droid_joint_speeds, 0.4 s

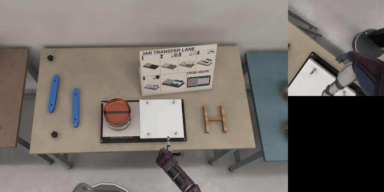R joints 32 98 -48 135 60 -60 -129, 392 -365 90, 88 -7 -47, -47 -6 -88, 81, tips 13 -10 103, 20 88 105, 5 89 105, -9 33 59, -18 32 54. Torso joints 654. Base. Camera 44 -215 1608, 38 -1 -93, 4 -100 3

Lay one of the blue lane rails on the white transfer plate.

[0.04, -0.01, -0.03, 0.00, 0.00, -0.01, -0.01, 0.00, 0.000, 0.000, 0.000, 0.000, 0.000, 0.000, 0.000, 0.000, 0.000, 0.000, 0.002, -0.006, 0.003, -0.001, -0.005, 0.009, 0.000, 0.000, 0.000]
